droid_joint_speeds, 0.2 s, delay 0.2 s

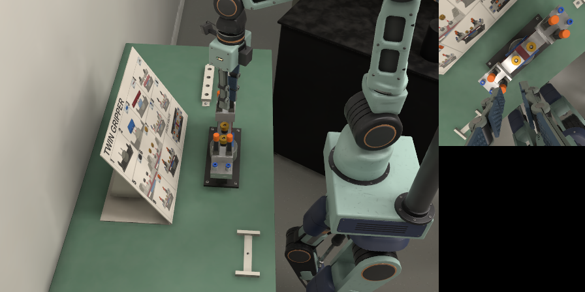R joints -10 -2 -27 119 -1 62 10, 364 -109 281, 0 -1 -100, -45 -89 1, 27. Torso joints 418. Base. Camera 331 876 1144, 4 -69 -73, -100 -7 1

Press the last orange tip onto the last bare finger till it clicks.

[0.04, 0.01, -0.04, -0.06, -0.01, 0.04, -0.10, 0.71, 0.000, 0.000, 0.000, 0.00]
